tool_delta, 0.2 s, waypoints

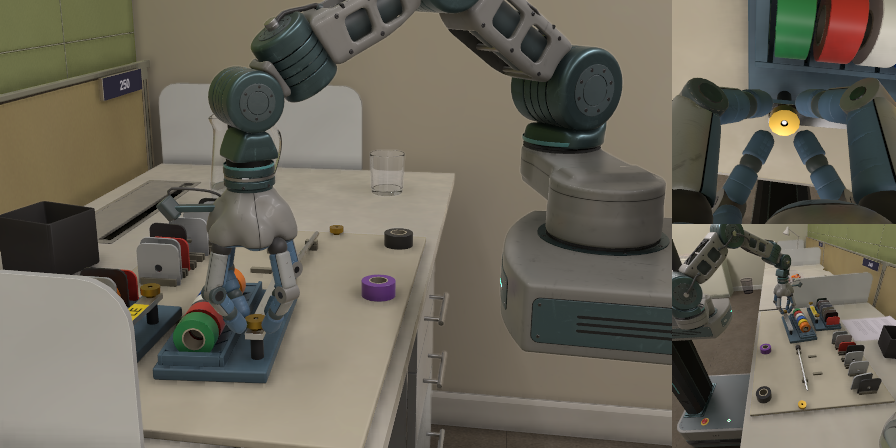R -102 393 938, 0 100 0, 71 0 71, 33, tips 0 -26 157, 27 0 157, 0 26 157, -26 0 157. Base. Camera 480, 0 29 96, 100 1 0

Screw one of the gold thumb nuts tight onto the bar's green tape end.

R500500498500500497501t500500500i500500500m500500500r500500500
